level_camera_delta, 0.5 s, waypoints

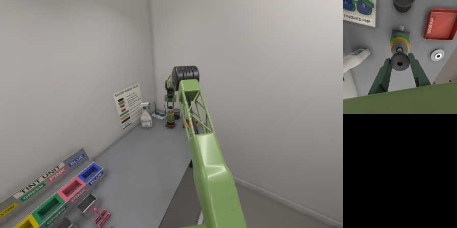R -9 624 1047, 0 100 0, 100 0 -8, 41. Head -7 33. Camera 851, 0 55 83, 100 0 0

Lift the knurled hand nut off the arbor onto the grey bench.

R486503446499580500491
